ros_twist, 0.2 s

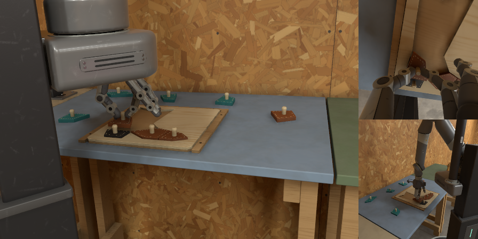R 223 277 62, 5 -4 -100, 78 -62 6, 10, tips 0 -18 175, 30 95 176, 0 15 177, -30 106 172. Base. Camera -173 -687 366, 49 81 -31, 85 -53 -5

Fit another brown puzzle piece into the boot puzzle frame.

twist: {linear: {x: 0.004, y: -0.002, z: -0.016}, angular: {x: 0.00, y: 0.00, z: 0.04}}
gripper: {position: 0.000}
thumb: {thumb_x: 0.000, thumb_y: 0.000, thumb_z: 0.000}
index: {index_x: 0.000, index_y: 0.000, index_z: 0.000}
middle: {middle_x: 0.000, middle_y: 0.000, middle_z: 0.000}
ring: {ring_x: 0.000, ring_y: 0.000, ring_z: 0.000}
cmd_vel: {linear: {x: 0.000, y: 0.000}, angular: {z: 0.00}}
